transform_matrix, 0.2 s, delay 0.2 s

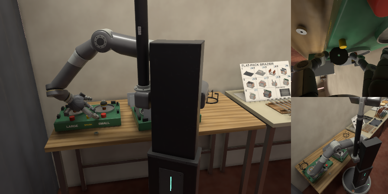R 90 556 96, 60 -39 -69, 66 74 15, 65, tips 0 -46 176, 30 125 157, 0 42 178, -30 124 157. Base. Camera -921 -193 656, 87 35 -36, 36 -93 -3
matrix: -0.452 0.658 0.603 0.090 0.550 0.737 -0.392 0.556 -0.702 0.155 -0.695 0.096; gripper: 0.065; thumb: 0.000 -0.046 0.176; index: 0.030 0.125 0.157; middle: 0.000 0.042 0.178; ring: -0.030 0.124 0.157
base: 0.000 0.000 0.000

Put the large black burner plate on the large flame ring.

matrix: -0.452 0.658 0.603 0.091 0.550 0.737 -0.392 0.556 -0.702 0.155 -0.695 0.096; gripper: 0.051; thumb: 0.000 -0.038 0.176; middle: 0.000 0.035 0.178
